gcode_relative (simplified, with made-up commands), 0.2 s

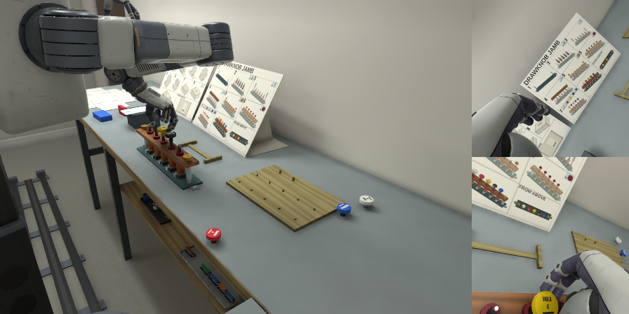R 402 17 136, 0 2 -100, 76 -65 -1, 27, tips 15 25 124, 24 67 125, 5 66 125, -10 43 56, -22 42 51. L 511 377 432, 0 0 -100, -77 64 0, 96, tips 15 12 123, 21 -106 124, 4 -106 125, -13 -107 122, -28 -104 102. Base. Camera -201 -862 509, 67 61 -42, 68 -74 -1

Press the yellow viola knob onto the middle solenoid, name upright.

T1 G91 G1 X0.2 Y0.0 Z-1.0 A0.0 B0.0 C0.2 S29.9
T1 M100 (thumb) -1.5 -15.3 3.7
T1 M100 (index) 1.0 9.8 1.7
T1 M100 (middle) -0.7 9.4 2.3
